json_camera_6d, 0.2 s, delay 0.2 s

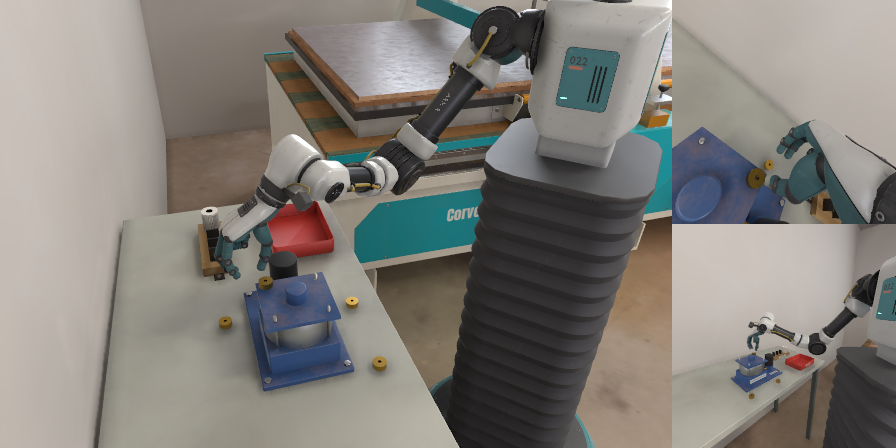R -164 80 987, 0 85 52, -94 18 -29, 32, tips 15 23 124, 24 70 125, 6 70 125, -10 40 66, -21 39 59. Base. Camera 754, -1 -85 -53
{"arm": {"position": [-0.164, 0.080, 0.987], "rotation": [0.344, 0.491, -0.800, -0.939, 0.180, -0.293], "gripper": 0.032, "thumb": [0.015, 0.023, 0.124], "index": [0.024, 0.070, 0.125], "middle": [0.006, 0.070, 0.125], "ring": [-0.010, 0.040, 0.066], "little": [-0.021, 0.039, 0.059]}, "base": [0.000, 0.000, 0.000]}

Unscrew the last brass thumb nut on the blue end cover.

{"arm": {"position": [-0.131, 0.094, 0.983], "rotation": [0.211, 0.517, -0.829, -0.977, 0.118, -0.176], "gripper": 0.033, "thumb": [0.015, 0.023, 0.124], "index": [0.024, 0.070, 0.125], "middle": [0.006, 0.070, 0.125], "ring": [-0.010, 0.041, 0.066], "little": [-0.021, 0.039, 0.059]}, "base": [0.000, 0.000, 0.000]}
